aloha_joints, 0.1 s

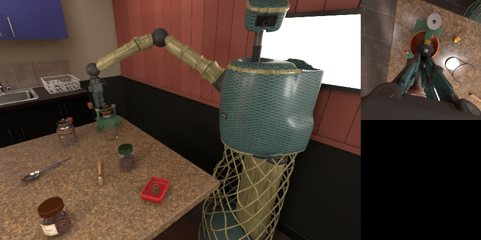R joints 132 34 11 71 145 64 155, 860 -540 188, 0 0 -100, -40 92 0, 14. Torso joints 806. Base. Camera 730 838 637, -29 -86 -41, -95 32 0
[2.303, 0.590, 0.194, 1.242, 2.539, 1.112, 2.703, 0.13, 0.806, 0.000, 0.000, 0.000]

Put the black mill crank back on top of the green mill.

[2.304, 0.594, 0.195, 1.247, 2.539, 1.103, 2.703, 0.25, 0.805, 0.000, 0.000, 0.000]
